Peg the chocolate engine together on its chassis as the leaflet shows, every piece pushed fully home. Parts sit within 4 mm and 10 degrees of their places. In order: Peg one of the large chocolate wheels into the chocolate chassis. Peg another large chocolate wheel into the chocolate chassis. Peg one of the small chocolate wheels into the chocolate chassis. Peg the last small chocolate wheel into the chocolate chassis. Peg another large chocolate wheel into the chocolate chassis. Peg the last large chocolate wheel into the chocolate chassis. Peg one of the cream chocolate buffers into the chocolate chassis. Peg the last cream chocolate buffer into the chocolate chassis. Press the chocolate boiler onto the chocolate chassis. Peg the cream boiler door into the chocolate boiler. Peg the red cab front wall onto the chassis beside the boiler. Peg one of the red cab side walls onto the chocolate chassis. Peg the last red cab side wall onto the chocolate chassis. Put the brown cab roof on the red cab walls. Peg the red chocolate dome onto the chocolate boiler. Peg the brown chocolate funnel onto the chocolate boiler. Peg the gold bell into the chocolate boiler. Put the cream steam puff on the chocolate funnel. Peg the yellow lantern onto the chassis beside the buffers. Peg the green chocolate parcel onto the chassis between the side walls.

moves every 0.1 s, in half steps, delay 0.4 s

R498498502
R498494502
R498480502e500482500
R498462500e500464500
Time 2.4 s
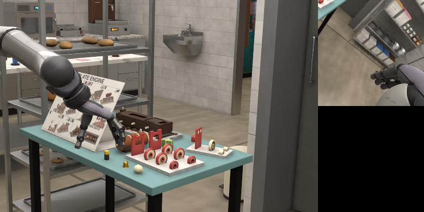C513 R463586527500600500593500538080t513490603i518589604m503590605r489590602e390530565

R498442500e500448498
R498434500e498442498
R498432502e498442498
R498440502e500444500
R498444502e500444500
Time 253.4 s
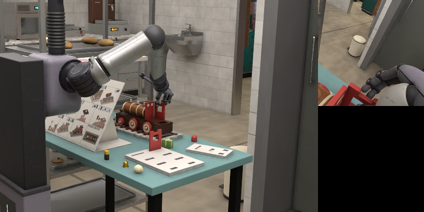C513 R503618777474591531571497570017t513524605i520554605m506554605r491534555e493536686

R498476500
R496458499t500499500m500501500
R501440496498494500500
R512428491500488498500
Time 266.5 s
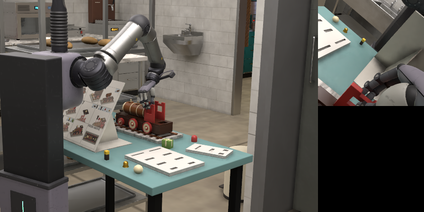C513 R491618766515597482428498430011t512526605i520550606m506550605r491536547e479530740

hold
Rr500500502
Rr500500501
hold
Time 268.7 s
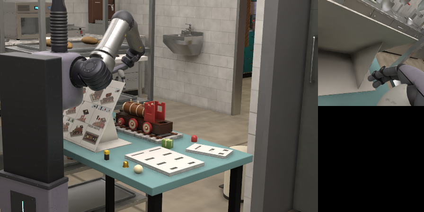C513 R448603804496597475402500517070t512498604i520581605m505580606r491534555e461528749

R461626590502572502500e506578540
R477632556502560502500e514570530
R490622529502546500500
R494598511502530500500
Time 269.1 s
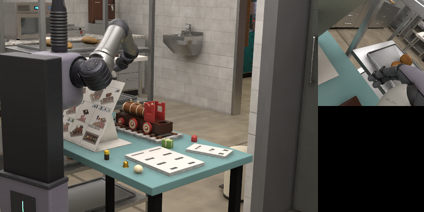C513 R438611826485597479419501559070t512498604i520581605m505580606r491534555e456538758

R496574503502518498500
R498546500
hold
hold
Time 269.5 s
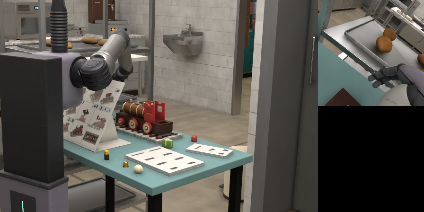C513 R435631834479596484439500579070t512498604i520581605m505580606r491534555e458549762

hold
hold
hold
hold
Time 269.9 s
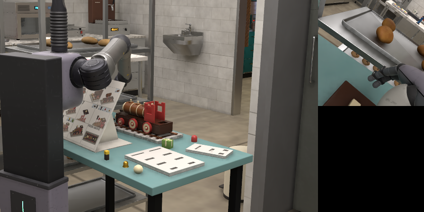C513 R435637834479597485442500581070t512498604i520581605m505580606r491534555e459552763

hold
R500498498
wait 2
Ri499500500
Rt500498500i497502500m500489498
Rt500495500i495505500m499469486
Rt500493499i494507499m500460467
Rt500494499m501471462
Rm501488476
hold
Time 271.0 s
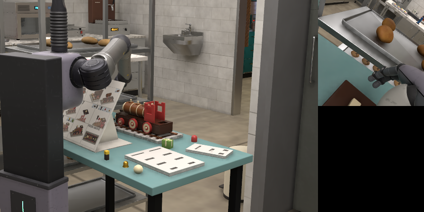C513 R435637834480597485442500581068t512497604i518583605m505573604r491534555e459552763

Rm500499495
Rm500500496
R500508498t500512501i499492501
R497526496500502500500t500516501i499489501
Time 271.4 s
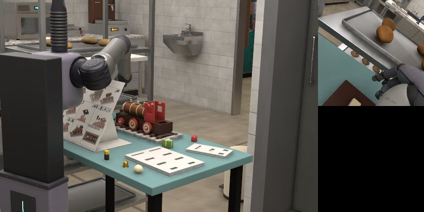C513 R435637834480597485442500581060t512490603i513589604m505537567r491534555e459552763

R497540496i500488501
R498544498t500511500i500488500
R498540500t500513500i500488500
R500532500500500500500t500506500i500489500
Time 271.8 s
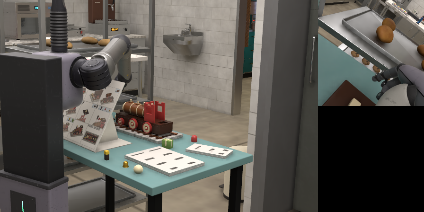C513 R435638834480597485442500581051t512496604i513583605m505537563r491534555e459553763

R498522498t500504500i500495500
R500512498t500502500i500495500
hold
Rt500499500i500499500
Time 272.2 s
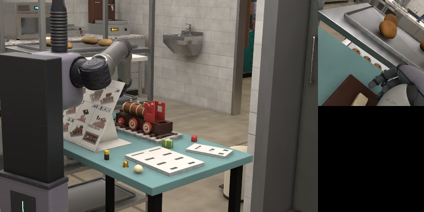C513 R435644834479597485442500582027t512512605i512568605m505537563r491534555e460558764

Rt501505499i501494499m500500499r500500499
Rt501508499i501492499m500500497r500500497
hold
Rt500506499i500495499m500500497r500500498
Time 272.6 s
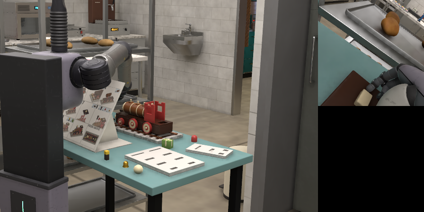C513 R435646834479597485442500582022t512514605i513562605m505537562r491534555e460559765

R498500498t500505499i500495499m500500497r500500498
Ri500495499r500500498
Rm500500497r500500498
Rt500504500i500495499r500500498
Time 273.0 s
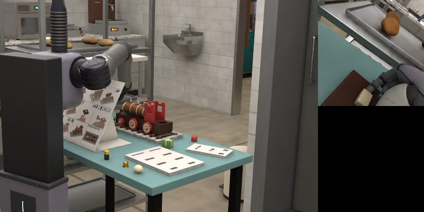C513 R435647834479597485442500582013t513521604i514557605m505537560r491534553e460559765

Rt500503500i500496499m500500498r500501498
R500494498t500501500i500498500r500501499
R498484498t500502500i501497500m500500501r500501500
R498466500r500500501
R498444500
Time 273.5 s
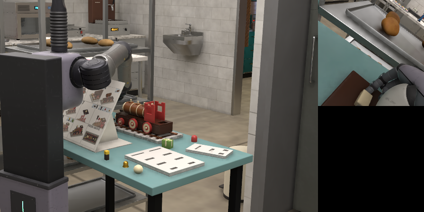C513 R435647834479597485442500582011t513522604i513555605m505537555r491534549e460559765

R498414498500498500500t500503499i500496499m500500501r500500501
R498380498
R501350496500496500500
R508332488500494500500t500504499i500496499e481400459
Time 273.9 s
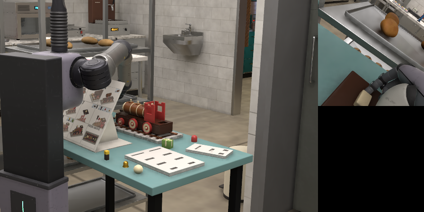C513 R435643834479597485442500582012t513521604i513555605m505537556r491535550e460556764

R523332473500492500500t500505499i500495499e489398447
R545342452500492500500t500506499m500501499r500500499e505400434
R571368426500492500500i501494499e527408423
R592402403500492500500m500501499e545420413
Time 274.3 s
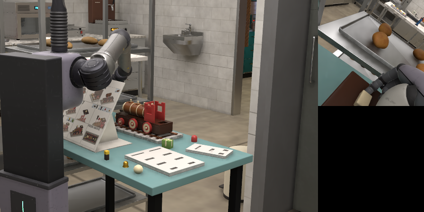C513 R435622833480597485441500581011t513522604i513555605m505536556r491535550e458542759

R609436386500492502500i501493498m500500499r500500499e559434408
R619466375498490502500t501506499
R623484373498490502500
R624496370498490500500
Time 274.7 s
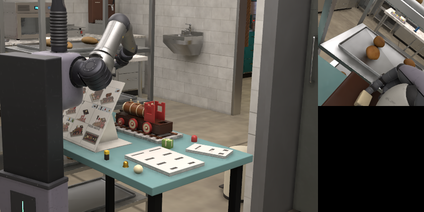C513 R447598822481597485437500578011t513522604i513555605m505537555r491535549e460526748

R626500370500492500500
R626502370500492500500e560490414
R626506370500492500500
R624510370498492498500
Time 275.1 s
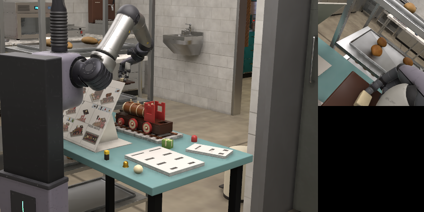C513 R464595804480597484434499575011t513522604i513554605m505537555r491535549e471519733

R609526386498494498500
R586546411
R555558442
R528560470
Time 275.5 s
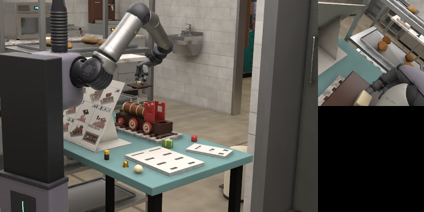C513 R484595783481597484431499572011t513522604i513554605m505537555r491535549e481518719

R512548487
hold
R500512498500498500500
hold
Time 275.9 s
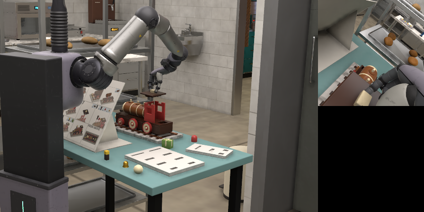C513 R496603772481597483430499571011t513522604i513554605m505537555r491535549e488522713

hold
hold
hold
hold
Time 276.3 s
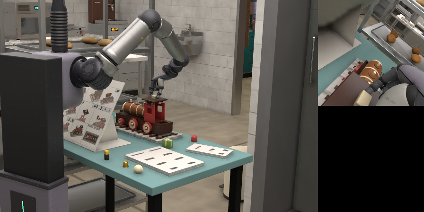C513 R497607771481597482430499571011t513522604i513554605m505537555r491535549e489524714

R496498501
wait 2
R497500505498500498500
R498502509497500496500e491498518
R498502509
R499502506
R498502502
R498504500
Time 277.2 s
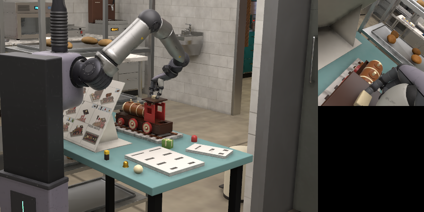C513 R496607772482597482429500571011t513522604i513554605m505537555r491535549e489524715

R498508498
R498510498
R498508500
hold
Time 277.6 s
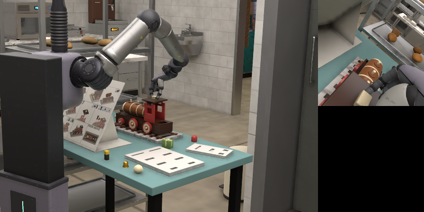C513 R497608773483597481429501571011t513522604i513554605m505537555r491535549e488524717

hold
hold
R498502498
R498504498
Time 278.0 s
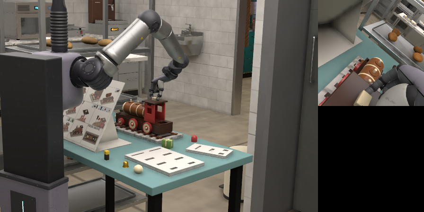C513 R497610773483597481429501571011t513522604i513554605m505537555r491535549e489525717

hold
Rt500505499i501496499
Rt500502500i500499500
R498498500t500499500i500501500
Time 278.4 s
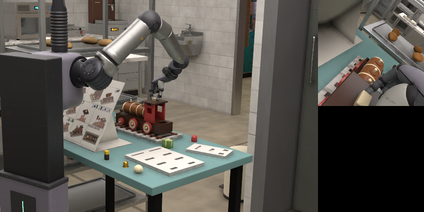C513 R497610772483597481429501571011t513522604i513554605m505537555r491535549e489525717

Rt500498500i500502500
Rt500496500i500503500
Rt500496500i500504500
Ri500504500m500500502r500499502
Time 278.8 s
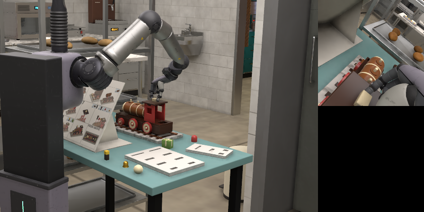C513 R497610772483597481429501571012t513521604i513555605m505537555r491535549e489525717

Ri500504500m500499504r500499504
Rm500500505r500499505
Rm500500505r500500504
Rr500500503
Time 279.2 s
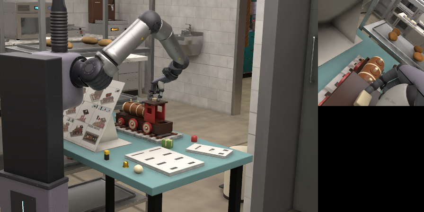C513 R497610772483597481429501571018t513518604i513559605m505537555r491535549e489525717

Rm500500502
hold
Rm500500501
hold
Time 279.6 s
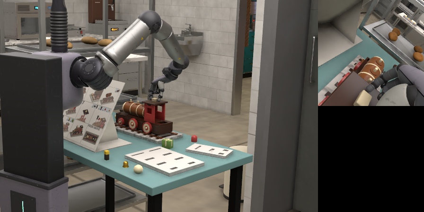C513 R497610772483597481429501571020t513517604i513562605m505537561r491534554e489525717

hold
R496478499
R502454498t500498500i500502500
R524430487502498498500
R556420474503496495500
R597434457507494493500
R631456442509494492500
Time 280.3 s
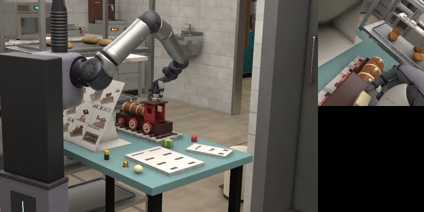C513 R497608772483597481429501571021t513516604i513563605m505537562r491534555e489524716

R651488432512492489500e548546476
R655518429514492489500e558562484
R638562437514490487500
R615600446514490487500
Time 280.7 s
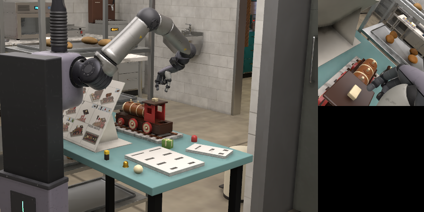C513 R510597767486598484428501569023t513515604i513564605m505537562r491534555e490524711

R580638461514490487500
R550658473514492487500
R523656485512492489500
R509638492511494492500
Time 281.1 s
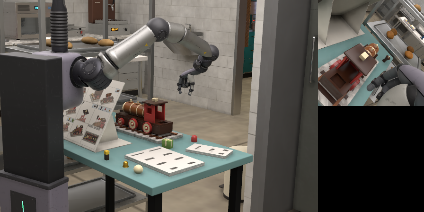C513 R533604757492599492424500565023t513515604i513564605m505537562r491534555e499535709

R501608496
R498578498505498495500
R498546500
R496522501502500498500
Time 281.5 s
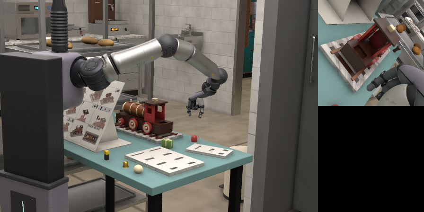C513 R540629754498600498421500562023t513515604i513564605m505537562r491534555e506549709

hold
hold
hold
hold
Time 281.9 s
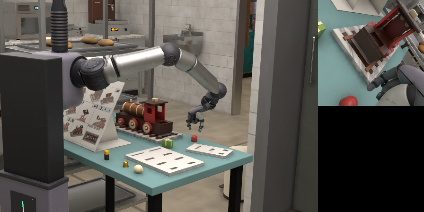C513 R540639754500600500421500561023t513515604i513564605m505537562r491534555e508554710

R498514500
R496530501500502500500
R496542503
R496542503t500501500
R498536500t500505500i500496500m500500499
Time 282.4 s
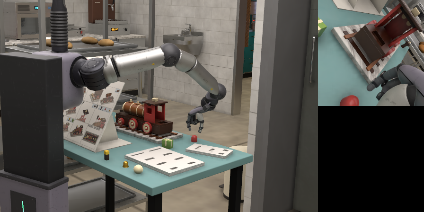C513 R540640754500600500421500561023t513515604i513564605m505537562r491534555e508555710

R498528500t500501500i500498500m500500501
Rt500504500i500496500m500500499
R498508498t500499500i500501500m500500501
Ri500501500
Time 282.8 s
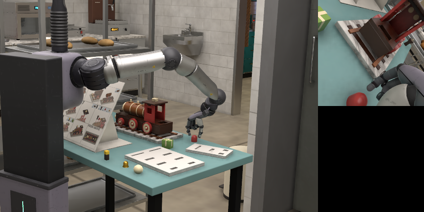C513 R540646754500600500421500562021t513516604i513563605m505537562r491534555e509559712

Rt500503500i500497500
Rt500504500
Rt500504500i500496500
Rt500504500i500496500
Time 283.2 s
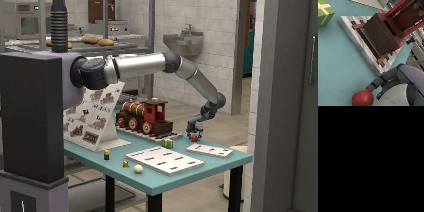C513 R540649754500600500421500562019t513517604i513562605m505537563r491534555e509561712

Rt500504500i500496500
Ri500496500
Ri500497499m500500499
Rt501506498i501494498m500500497r500500498
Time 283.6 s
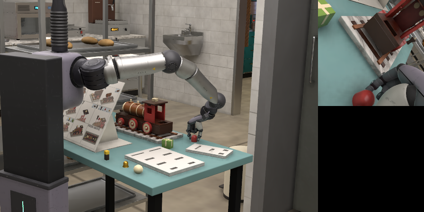C513 R540649754500600500421500562012t513522604i513557605m505537563r491534555e509561712

hold
Rt500507498i500493499m500500497r500500497
Rm500500497
Ri501493499r500500498
Rm500500497r500500498
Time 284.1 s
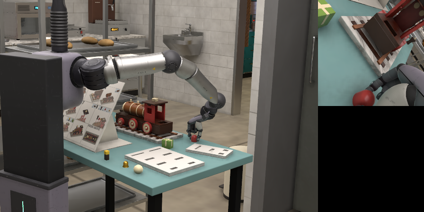C513 R540649754500600500421500562010t513523604i513556605m505537560r491534554e509561712

hold
Rm500500497r500500498
R498496500
R498488500
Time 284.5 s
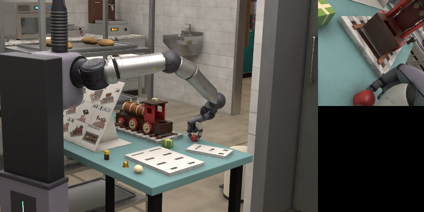C513 R540649754500600500421500562010t513523604i513556605m505537558r491534551e509561712

R498476500m500501499r500501499
R496458501500498500500
R498436500
R498404500500494500500e488442490
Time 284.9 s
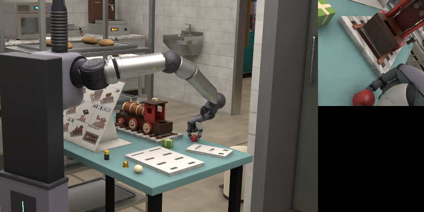C513 R540648754500600500421500562010t513523604i513556605m505537554r491534549e509561712

R496374501500490500500
R487348505500486502500
R476336511500482502500
R450342525500480502500
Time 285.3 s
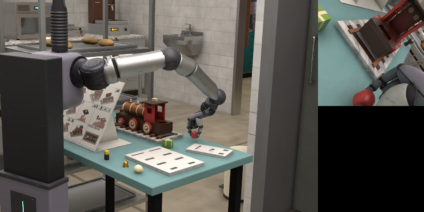C513 R540640754500600500421500561011t513523604i513556605m505538554r491535549e508555710

R425360540500478502500
R394392559501478504500
R370426574501478504500e449432519
R356458583501478504500
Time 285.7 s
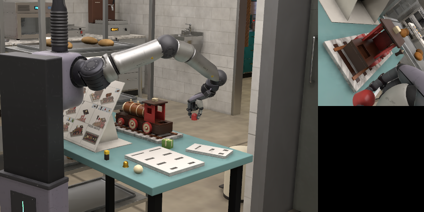C513 R537615756499600501416499554011t513523604i513556605m505538554r491535549e503541708

R350480586500478502500
R346492587501478504500
R346498587501478504500
R346506587503480504500e457480560
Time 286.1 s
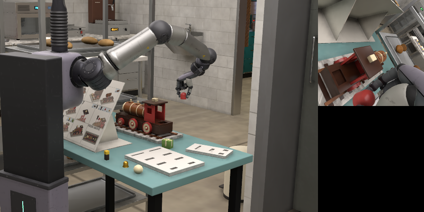C513 R522602765498600501410498544011t513523604i513556605m505538554r491535549e496530710

R352514584502484502500
R377534568502488502500
R410550549500492502500
R448558527t501506499r500501499
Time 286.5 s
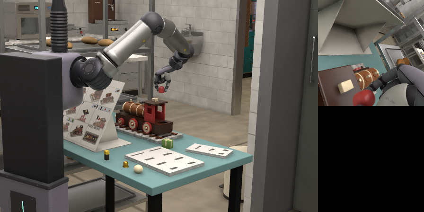C513 R498600779496600501406496533011t513523604i513556605m505538554r491535549e489525718

R476554511
R491538504
hold
R496506501502500500500
